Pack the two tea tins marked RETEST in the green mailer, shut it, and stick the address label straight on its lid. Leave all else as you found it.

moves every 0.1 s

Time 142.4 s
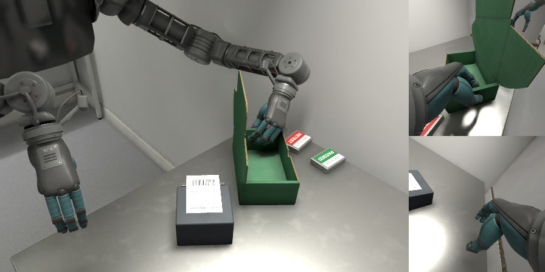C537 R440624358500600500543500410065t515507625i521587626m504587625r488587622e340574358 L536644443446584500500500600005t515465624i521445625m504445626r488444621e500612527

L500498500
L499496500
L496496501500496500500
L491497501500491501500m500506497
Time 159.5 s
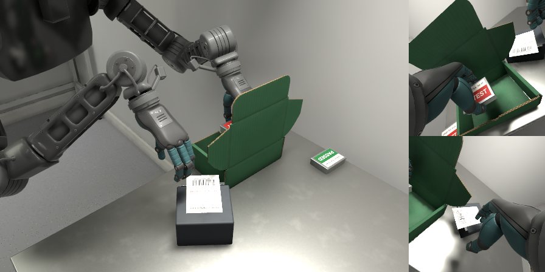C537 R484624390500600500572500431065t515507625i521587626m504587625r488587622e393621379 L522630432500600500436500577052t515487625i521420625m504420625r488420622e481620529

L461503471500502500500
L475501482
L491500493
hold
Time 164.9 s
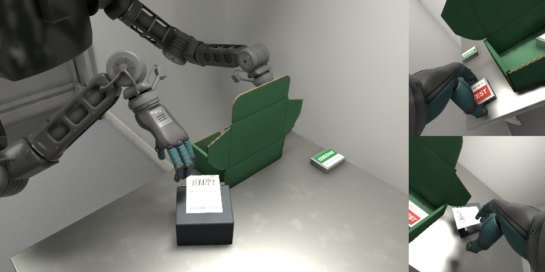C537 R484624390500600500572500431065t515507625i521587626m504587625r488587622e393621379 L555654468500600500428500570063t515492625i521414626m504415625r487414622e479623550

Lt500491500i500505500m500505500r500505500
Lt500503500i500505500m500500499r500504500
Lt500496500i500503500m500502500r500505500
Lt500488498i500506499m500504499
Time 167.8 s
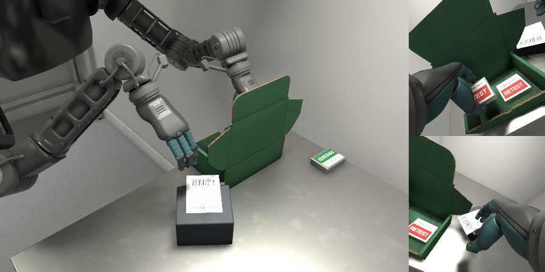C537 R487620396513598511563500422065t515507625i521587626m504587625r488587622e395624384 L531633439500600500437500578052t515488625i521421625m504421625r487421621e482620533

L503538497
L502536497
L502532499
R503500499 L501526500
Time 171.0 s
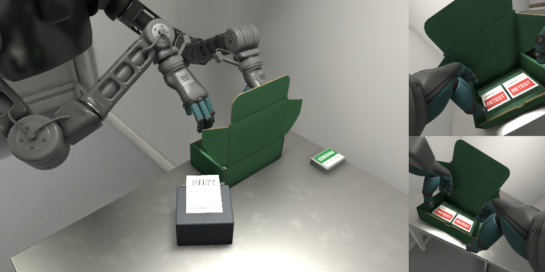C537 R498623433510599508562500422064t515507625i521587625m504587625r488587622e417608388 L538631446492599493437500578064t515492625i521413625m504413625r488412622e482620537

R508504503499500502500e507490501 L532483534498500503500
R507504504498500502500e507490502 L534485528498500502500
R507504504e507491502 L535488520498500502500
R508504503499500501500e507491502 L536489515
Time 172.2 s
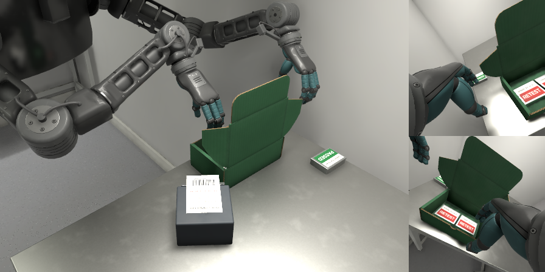C537 R503626435505600504562500422065t515507624i521587625m504587625r488588622e422601390 L564621461487598489438500578064t515492625i521413625m504413625r488412622e491607537

R515507490498500502500t500497500i500503500m500503500r500503500e506485498 L501501499
R523513482498500503500e507487501 L504500496
R528519480497500504500e507494507 L507500492
R522527484e504502508 L509499490
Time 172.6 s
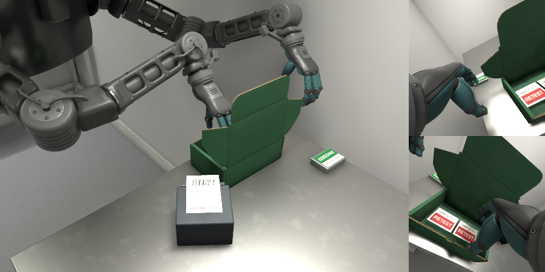C537 R512631428501600501562500422070t515504625i521590625m504589625r488590622e425596391 L565621459487598489437500578064t515492625i521413625m504413625r488412622e492606536

R513534490499500501500e500509506 L509500489
R504539495e497513504 L507500484
R501538498 L503501478500501500500
R500533499 L495502477
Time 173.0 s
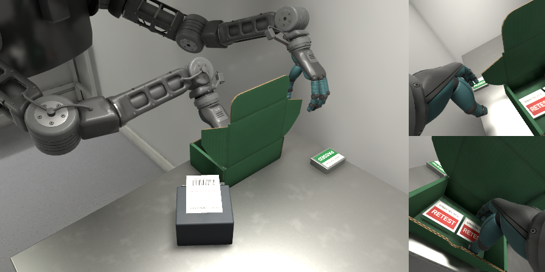C537 R515648425500600500562500422070t515504625i521590625m504589625r488590622e424600393 L568622451486598489438500579064t515492625i521413625m504413625r488412622e493602529

R500526500 L487505480
R500519500 L483507489
R500513500 L483506497
R500507500 L485504509
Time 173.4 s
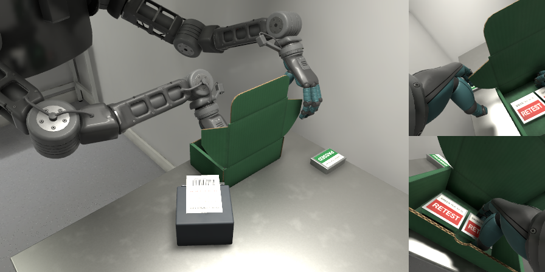C537 R515654425500600500562500422070t515503625i521590625m504588625r488590622e423604394 L561624447487599489438500579064t515492625i521413625m504413625r488412622e491605528

L484502517
Rm501503501 L481502521
L477503518
Rt501501500m501504501 L473502512i500503500
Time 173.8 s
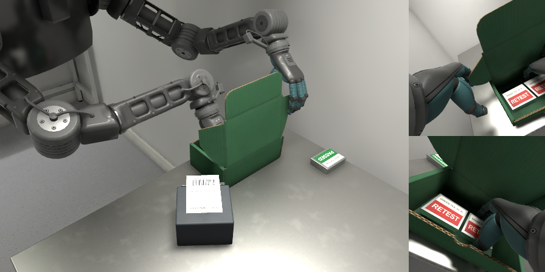C537 R516654425500600500562500422071t514503624i521590625m504588624r488590622e423604394 L555624454487599489438501578066t515492625i521410625m504413625r488412622e488612537

L471501505i500504500
L472499496i500505500
Rm501505502 L475497489
Rt502502500 L480495483i501504501
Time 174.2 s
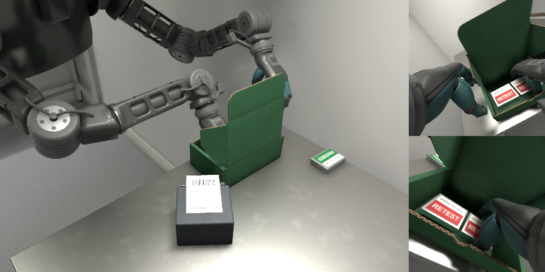C537 R515654425500600500562500422071t514503624i521590625m504588625r488590622e423604394 L542624452487599489438500578064t515493625i520413625m504413625r488412622e485617541

L486495483
Rm501506502 L496497494i502502500
L507499507t500501500i501500500r500502500
L520498517t500496500i501501500m500502500
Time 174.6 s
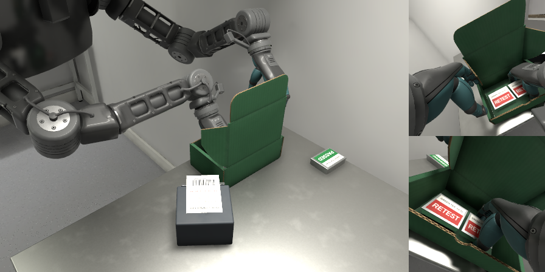C537 R515654425501600499562499422070t515504624i521590625m504589625r488590622e423604394 L542623451486598489438500579063t515493625i521416626m504413625r488413622e485616539

R499505500 L529496517t500490500i500503500m500504500r500504500
R499496500m501506501 L529494508499502501500t501485499i500507500m500505500
R499484500m501507501 L523493498497503501500t501488498i500507499m500505499r500505500
R499467500t500499500m500502500e504486494 L516492490496505501500t500488498i500509499m500508499
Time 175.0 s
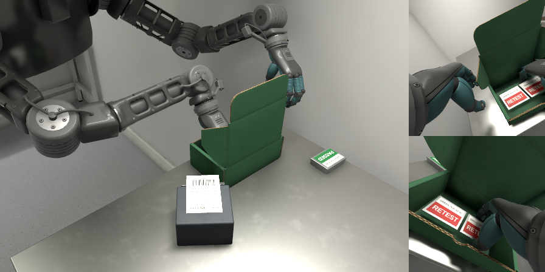C537 R515649426500600500562500422072t516505624i521590625m505595626r488590622e423603394 L553620453485598487441502580041t516478623i521423625m504420625r488418622e489611537

R497455501t499501500i500498500m499498499r500498500e505481492 L511493487496506501500t499504500i500501500m500504500r500505500
R494452503501499498500m499497499e502483490 L509493486495506501500
R490454506501497497500t499503500i500496500m499496499r500496500e499487489 L509493486495506501500t499505501i500500501m500502500r500505500
R485457507502496496500t500503500m500495500e496489486 L509494486495506501500t500496500i500503500m499500500
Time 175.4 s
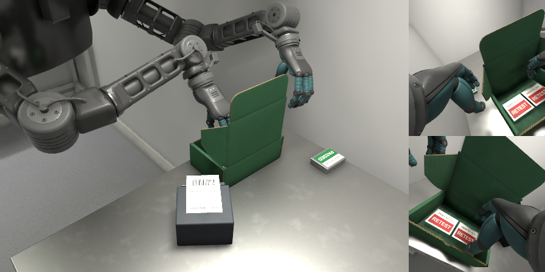C537 R512630427503600501564499423067t515507624i521587625m504591625r488587622e424596390 L557617447481597482448506585042t515481624i521425626m504424625r488424622e491607531

R483458506503496495500t500505500i500495500m500495500r500495500e494490484 L509494486495506501500t500497501i500504500m500504501r500504500
R483461500503496494500m500495500 L509493486496506502500t500499500m500501500r500503500
R485463494502495494500t500505500i500495500m500495500r500495500 L509493486496506502500t500494499i500505499m500503499r500505500
R487466485502495495500m500495500 L510493486495505501500t500499500i500501500m500501500
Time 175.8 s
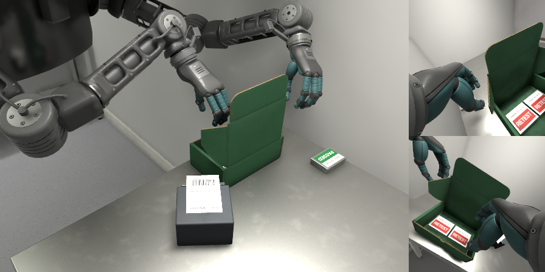C537 R506613427512599505569495428055t515512624i521581625m504584625r488582622e420593382 L561614441477595477456510589033t515476624i521430625m504426625r488429622e493600523

R488468478503495495500t500504500i500495500m500495500r500495500 L509494487495505501500t500494499i500503499m500502500
R490473471503495495500t500504500m500495500 L505496492t500500501i500501500m500504500
R492477466503495494500t500504500i500495500m500495500r500495500 Lt500497500i500502500m500501500
R496486466503496494500t500504500m500495500e473497476 L500501500t501491498i500506499m500502499
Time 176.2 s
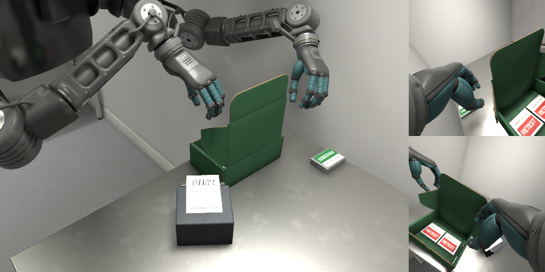C537 R502602414520597511574493433045t515517624i521576625m504577625r488576622e411591372 L563613438475594475459513590028t515473624i521432625m504429625r488430622e494595519

R499495467502496494500t500503500i500498500m500499500r500495500 Lt500501500i500499500m500502500
R504506468502495494500t501516497i500492499m500496499 Li500498501
R508516468503495494500t500504500i500496500m500495500r500495500 Lm500501501
R511525469503496495500t500502500i500496500
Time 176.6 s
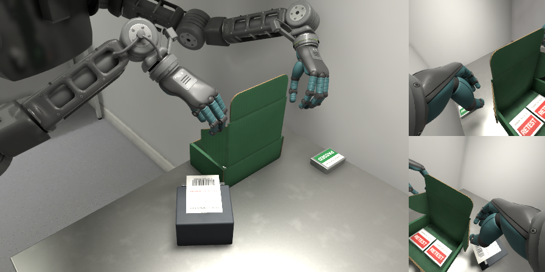C537 R504606401527595516577489437031t516525624i521570625m504572625r488571622e400593364 L563613438475594475459513590029t515475624i521431626m504431625r488430622e494595519

R511527472502496495500i500499501m500496501
R508518483501497496500t500505500i500497500m500499500 Lt500501500
R503507494t500500501i500500501m500498500
Ri500501500m500499500
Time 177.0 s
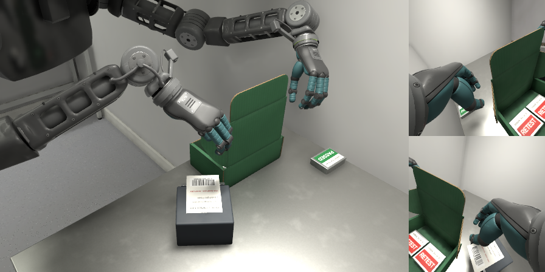C537 R507612395530594518579486440028t515526624i521569626m504570625r488570622e394597363 L562613438475594475459513590030t515475624i521431626m504431625r488430622e494595519

Ri500501500
R501500501 L499500499
R505500506 L492500497
R509500512 L486500494
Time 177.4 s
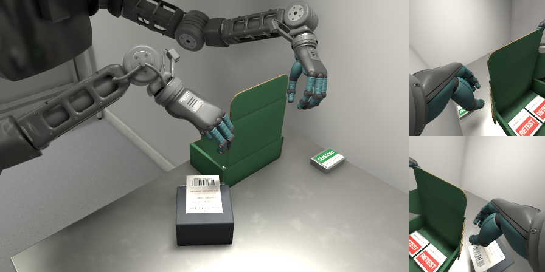C537 R509612397530594518579486440030t515525625i521569625m504569625r488570622e395597363 L560613437475594475459513590030t515476624i521431626m504431625r488430622e493596519

R511500516 L483500493
R511500515 L484499493
R508500513 L485499496
R504500513e508498504 L486501499
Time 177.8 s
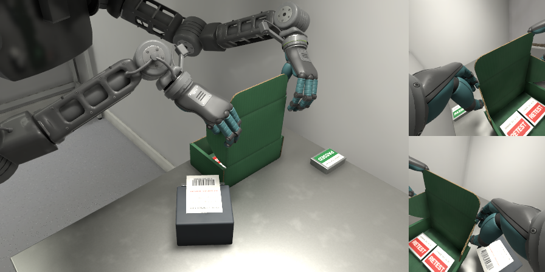C537 R512612402530594518579486440030t514524625i521569625m504569625r488570622e401598367 L555613435476594475459513590030t513476624i521431626m504431625r488430622e492601521

R498502513500501499500 L488503504498501500500
R494505513499500498500t502500499 L489505509497500499500t503500501
R491508514498500497500 L489508513496500499500
R489510514497500496500 L489510514496500498500
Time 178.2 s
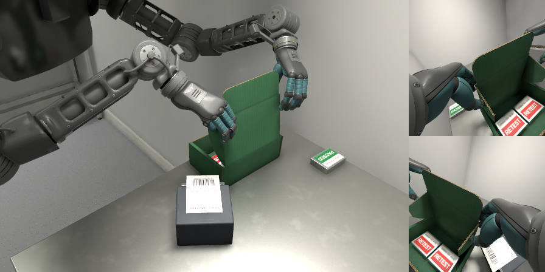C537 R510614407533593517578483440030t514524624i521569625m504569625r488570622e401599367 L550614438477593472459517590030t514476625i521431626m504431625r488430622e489608526

R489513514496500495500t503500500 L490513514495501497500t503500500
R490515513495499495500 L490515512494501497500t503500500
R490517512494498496500 L491517512494502496500
R491519510495495497500 L491518511496504496500
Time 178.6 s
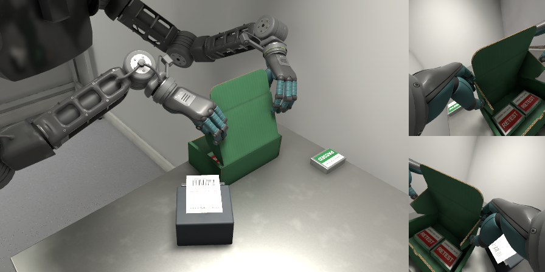C537 R506619412539592511578474443031t515524624i521571626m504569625r488570622e397603367 L546620443481592465462526589030t516476625i521430626m504431625r488430622e484617534

R492517508496491500500t501502500i500497499m500499499r500494500 L494517510499509496500
R493516506497487503500t500507499i500494499m500497499e489497492 L496516508502513497500i500501499
R493516507498489506500t500508499e495494494 L495516508506512497500i500502499
R492517509499493510500e503497500 L493518509509507497500t500499499
